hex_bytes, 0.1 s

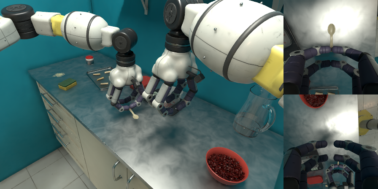R 118 406 520, 0 100 0, -83 0 -55, 20, tips 29 -23 211, 29 23 210, -29 23 210, -29 -23 210. L -59 537 693, 1 100 0, -86 0 -50, 1, tips 29 15 210, 29 -12 210, -29 -11 210, -29 11 209. Camera 577, 2 55 83, 100 -3 0

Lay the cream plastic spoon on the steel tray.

800800800800800800E628008008008008008008008008008008008006FE7F07C77F580D7E5FFF800800800800800800800800800800800800
